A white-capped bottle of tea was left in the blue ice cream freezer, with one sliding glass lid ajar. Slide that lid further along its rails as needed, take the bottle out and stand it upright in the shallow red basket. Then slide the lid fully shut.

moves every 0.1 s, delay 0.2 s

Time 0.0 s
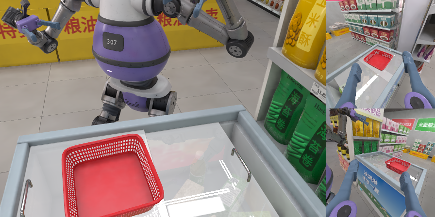C536 R389597513583507445445512418100e344646604 L514561474444529423417481553100e584614530

hold
L503505498501499500500
L508513494503498499492
L515523488505496498500
L521533482506493497493
L525540480508492497500
L527542479509492497494
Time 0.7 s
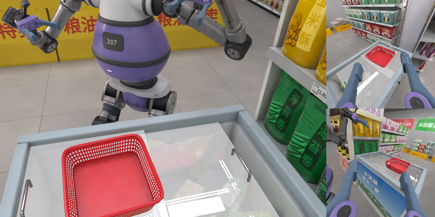C536 R389597513583507445445512418100e344646604 L519568470448534422415480548088e583617532

L527544478509491496500
L526544478509491496494e499510518
L526544478509491496500e500506517
L526544478509491496493e500504513
L525544478509491496500e501502509
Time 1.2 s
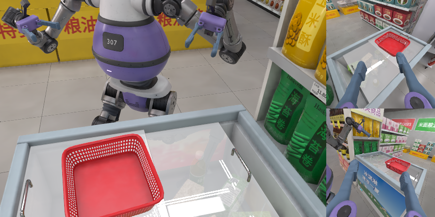C536 R389597513583507445445512418100e344646604 L533592458463550422407479530074e580627542

L524544478509491496494e502500506
L524544477509491497500e502498503
L523544477509491497494e503496499
L523544478509491496500
L522544478509490496494
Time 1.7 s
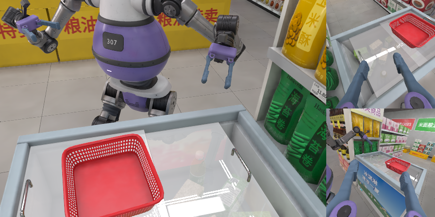C536 R389597513583507445445512418100e344646604 L547617445480565427402482511057e580628546

L521544477509490496500
L521544476509491496494
L521544477509491496500
L519544477509491496497
L516541478508492497500
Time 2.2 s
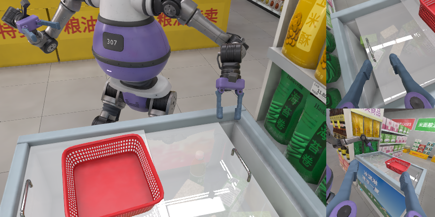C536 R389597513583507445445512418100e344646604 L559642432497579438401490492044e582624541

L513537479506493498500
L509532481504495498500
L506527483503496498500
L503522486502497499500
L502517489501498500500
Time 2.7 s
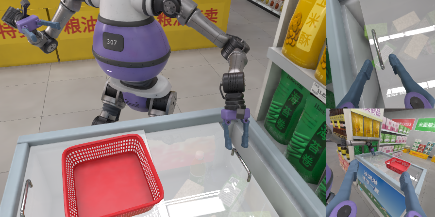C536 R389597513583507445444512418100e344646604 L566663421509586449402497478041e579621529

L501510494
hold
hold
L500499500500500500466
hold
hold
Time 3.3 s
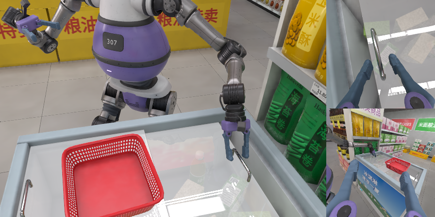C536 R389597513583507445445512418100e344646604 L567670418510587451403498476041e575623524

hold
hold
L499500499500500500496
hold
hold
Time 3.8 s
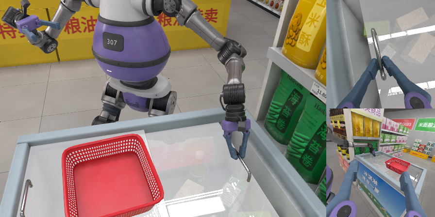C536 R389597513583507445445512418100e344646604 L567670418511587451403498476009e575623524

L490500497
L480500494500500501500
L465500491500500502500
L455500488499500503500
L449500486499501504500
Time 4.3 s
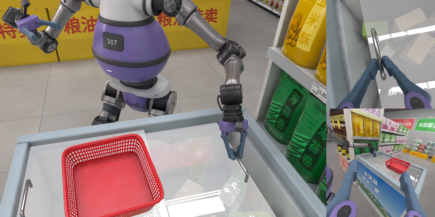C536 R389597513583507445445512418100e344646604 L564670417511587451403498475008e574624522

L449500486500501504500
L449500486500501504500e470514482
L449500486499501504500
L452500487499501504500
L459500489
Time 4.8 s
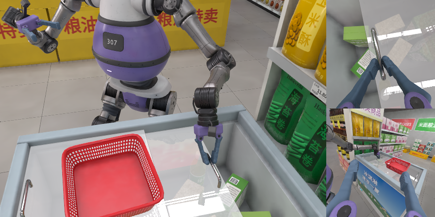C536 R389597513583507445445512418100e344646604 L540670411507587452403494475009e561630513

L469500491
L479500494500501502500
L488500496
hold
hold
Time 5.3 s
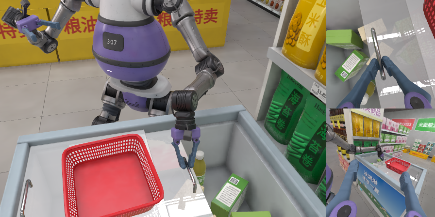C536 R389597513583507445445512418100e344646604 L522670406505587452403492475009e550633506

hold
L500500500500500500500
hold
hold
hold
L500500500500500500521
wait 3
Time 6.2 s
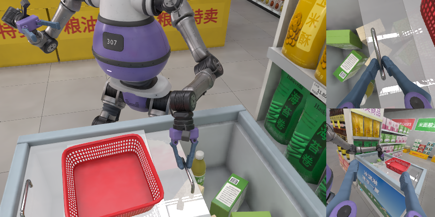C536 R389597513583507445445512418100e344646604 L521670406504587452403491475012e549633506

L500498502
L500490506500500501500
L502483513500499501505
L508481524502496500500
L516487533504493498508
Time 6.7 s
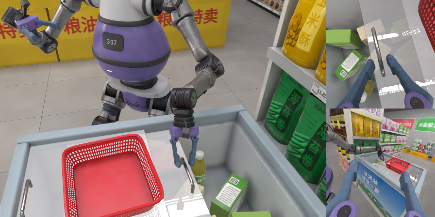C536 R389597513583507445445512418100e344646604 L521667408504587451404490475033e550633507

L525498538505490497500
L530510540506489497508e522502524
L530516540507489497500
L525521538506489497504
L518528535505490497500e518496521
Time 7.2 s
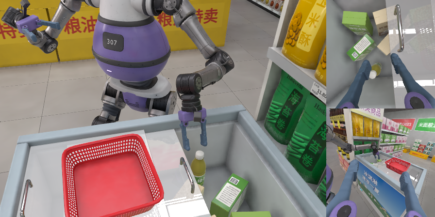C536 R389597513583507445445512418100e344646604 L533665427514590460408497460050e562632516

L510533530505493498500e514496516
L503532522503495499500
L497529515502497499500
L496521509501498499500
L497513504
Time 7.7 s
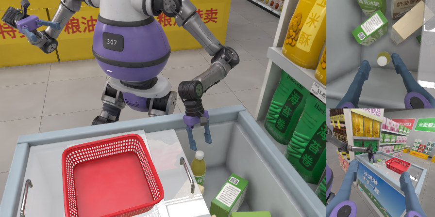C536 R389597513583507445445512418100e344646604 L539681443523592469415503448054e570632527

L498506502
hold
hold
L502506498
L503513496
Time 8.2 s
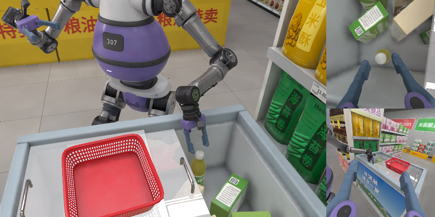C536 R389597513583507445445512418100e344646604 L538686445524592470416504446054e569635529

L503518494
L504519494
L504516496
L502512497
L501506498
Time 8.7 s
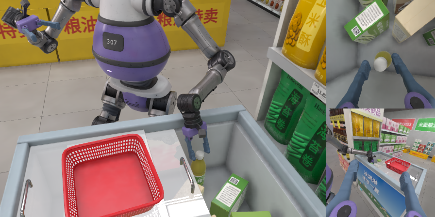C536 R389597513583507445445512418100e344646604 L540694442524592470416504446054e567636528

L500501499500500500500
L501500500
L501500500500500500460
L500500500500500500460
L500500500500500500460
L500500500500500500460
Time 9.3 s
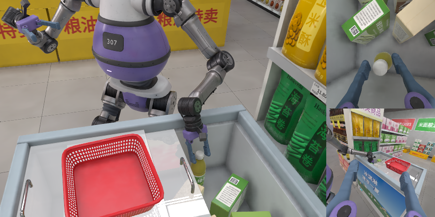C536 R389597513583507445445512418100e344646604 L540696442524592470416504447054e566637528

L500500500500500500468
hold
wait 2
L500490500e506492496
L500479500e512483493
L500467500e513481493
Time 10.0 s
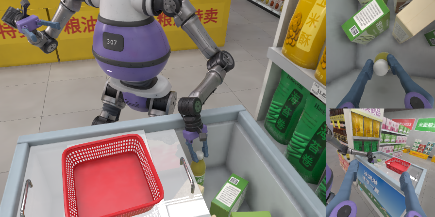C536 R389597513583507445445512418100e344646604 L540696442523593470416504447032e566637528

L500460500
L500454500
L500449499500501500500
L500447500500502500500
L500446499500502500500
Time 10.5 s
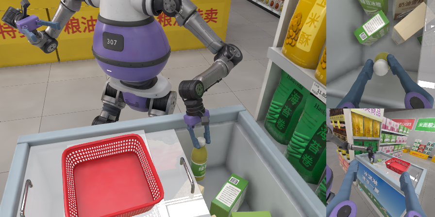C536 R389597513583507445445512418100e344646604 L540675442523593470415504447032e572628525

L499446496500502500500
L498447492500503500500e505474483
L497451483500503500500e499476478
L496454474500502500500e490479472
L494458467499502500500e483485469
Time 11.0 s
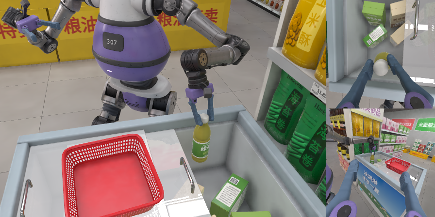C536 R389597513583507445445512418100e344646604 L540646439522593470413505451032e576616518

L494459464499503500500e480483468
L493460464499503500500e478481469
L493459463498503500500e476478470
L492459463499503500500e475475472
L491459463499503501500e473471472
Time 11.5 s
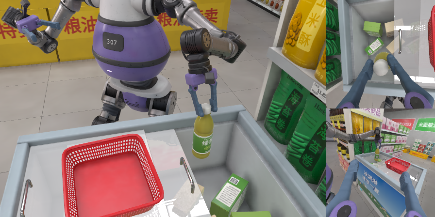C536 R389597513583507445444512418100e344646604 L536624421521593469411505455032e566606501

L486461464498505501500e470472474
L478464465498507500500e465474477
L467471470499509500500
L457479475499512500500
L450488481498514500500
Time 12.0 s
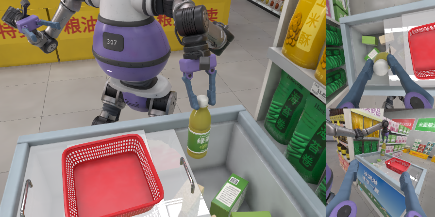C536 R389597513583507445444512418100e344646604 L528603402517593467407505463032e549591486

L447494487499514501500
L446498490500515501500
L445499491499515501500
L445499492499515501500
L446499492500515500500
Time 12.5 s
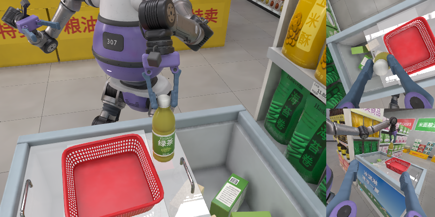C536 R389597513583507445445512418100e344646604 L500599393507593463401504489032e529583479

L447502492500514500500
L449506493499514501500
L458516494499513501500
L470526495500511500500
L482533497500509500500
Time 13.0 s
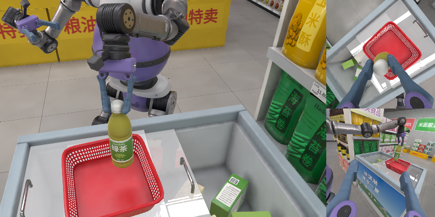C536 R389597513583507445445512418100e344646604 L471601389496592462401503517032e508578478

L491533499500506500500
L498526500500504500500
L500517501
L500507501
hold
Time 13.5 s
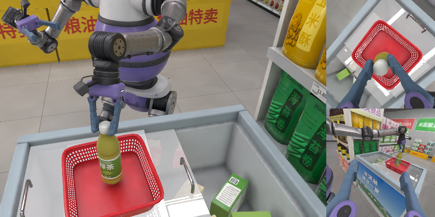C536 R389597513583507445445512418100e344646604 L464617388492592463404503529032e504584478

L501499500
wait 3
L500503500
L500508500
L500510500
L500509500
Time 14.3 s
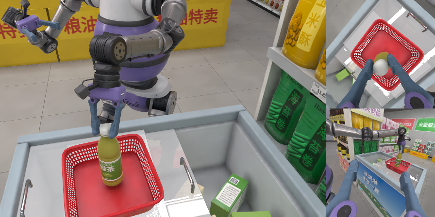C536 R389597513583507445445512418100e344646604 L464619388492593463404503529032e505586478

hold
L500501501
hold
hold
L500501500500500501528
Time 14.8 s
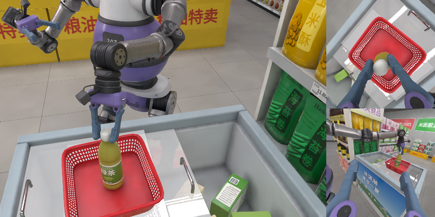C536 R389597513583507445445512418100e344646604 L464623388492592463404503529032e505588478

hold
L500500500
hold
hold
hold
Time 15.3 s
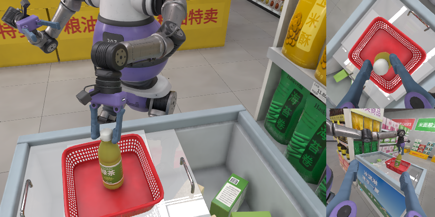C536 R389597513583507445445512418100e344646604 L464623388491592463404503529055e506589478

hold
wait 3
L501491504
L504482508500498500497
L517479511499495501500e523507500
L533484513498493501493
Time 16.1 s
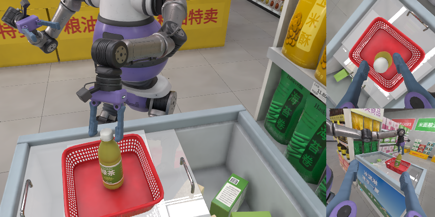C536 R389597513583507445445512418100e344646604 L465620390491592463404503529060e507588478

L546498511498491502500
L551511509498490502495
L551520507498489502500
L549525507498489502496
L546530507498489502500
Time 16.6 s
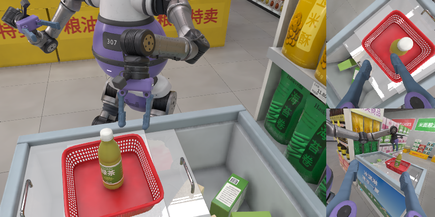C536 R389597513583507445445512418100e344646604 L486618395495590458401501513048e527596480

L544535506498489502495
L539539506498490502500
L535542506498490502496
L532544505498490502500
L529545503498490502500
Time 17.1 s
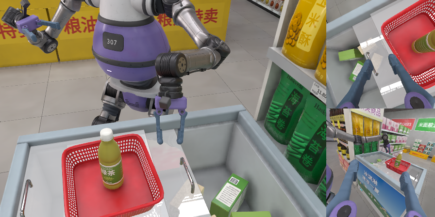C536 R389597513583507445445512418100e344646604 L509637398500588453400497493036e549606489

L524544499498492501500
L518542494499494501500
L512537490499496501500
L507532487499497500497
L504524489
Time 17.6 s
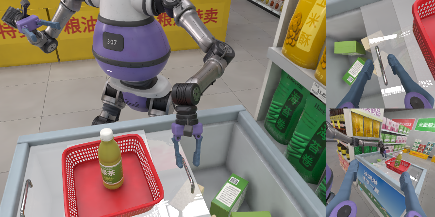C536 R389597513583507445445512418100e344646604 L523660397505587451403493478035e556613497

L501515492499499500500
L500507496
L500502498500500500500
hold
L500500500500500500474
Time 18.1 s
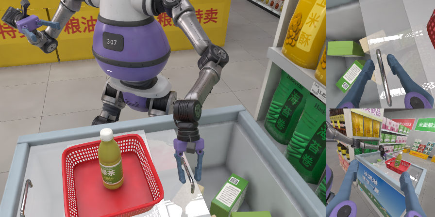C536 R389597513583507445445512418100e344646604 L524670393506586450403493476032e550617495

hold
hold
hold
hold
L500500501500500500496
hold
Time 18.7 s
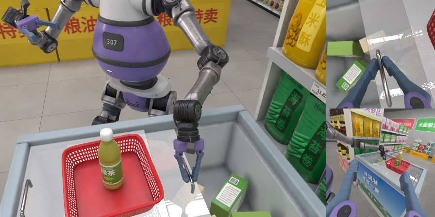C536 R389597513583507445445512418100e344646604 L524670393506586450403493476009e550617495

hold
L510500503501500498500
L522500507502500497500
L540500511503500494500
L552500514504499492500
L558500516504499491500
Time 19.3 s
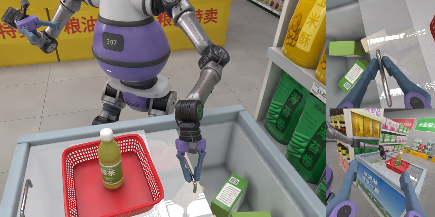C536 R389597513583507445445512418100e344646604 L528670394507587451403494476009e552616496

L560500517504499490500
L561500517505499490500
L561500517505499491500
L560500517504499491500
L559500517504499490500
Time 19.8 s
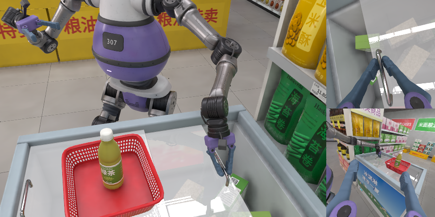C536 R389597513583507445445512418100e344646604 L556670401519588456403510477009e564611502

L553500515504499491500
L545499513504498493500
L534499510503499495500
L524499507501499496500
L516499505
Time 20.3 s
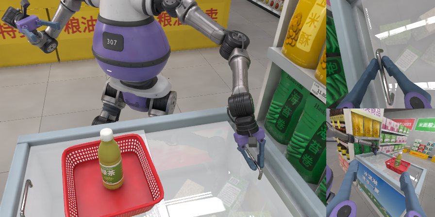C536 R389597513583507445445512418100e344646604 L583670408532587462406524477008e572606507

L512499504
L511499504
L511499504
hold
hold
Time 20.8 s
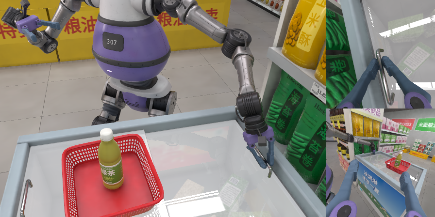C536 R389597513583507445445512418100e344646604 L590670409534586462406527477008e574605508

L503500501501499499512
L501500500
L500500500
hold
hold
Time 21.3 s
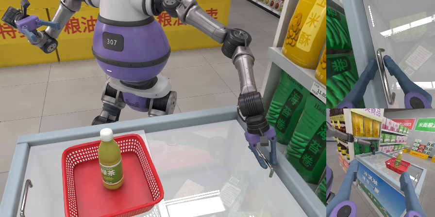C536 R389597513583507445445512418100e344646604 L591670410535586463407528477019e574605508

hold
L497493501
L494485501500500500511
L491476502
L486469501500500500540
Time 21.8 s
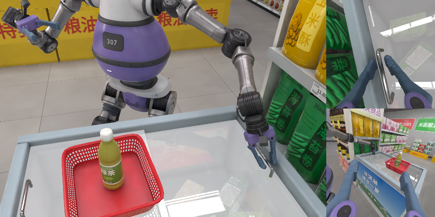C536 R389597513583507445445512418100e344646604 L590669410535586463407528477020e574605508

L481466497500500500536
L478468494500500500540
L480473494500500500524
L483478495500500500518
L488484496
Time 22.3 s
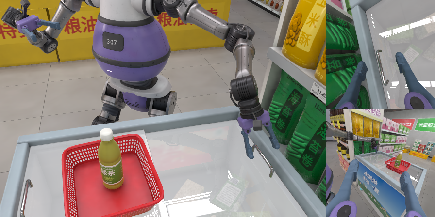C536 R389597513583507445445512418100e344646604 L582653409535586463407528476082e576600508

L492490497
L496495499
hold
hold
hold
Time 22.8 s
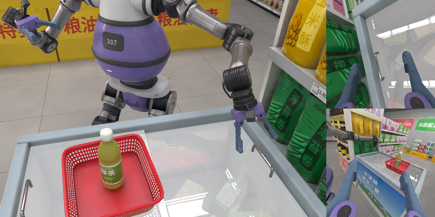C536 R389597513583507445445512418100e344646604 L576645407535586463407528476100e574599506

hold
hold
hold
hold
hold
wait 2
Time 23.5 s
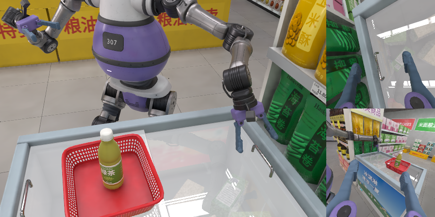C536 R389597513583507445445512418100e344646604 L576645408535586463407528476100e574599506

hold
hold
hold
hold
hold
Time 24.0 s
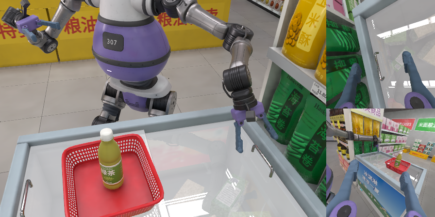C536 R389597513583507445445512418100e344646604 L576645408535586463407528476100e574599506

done
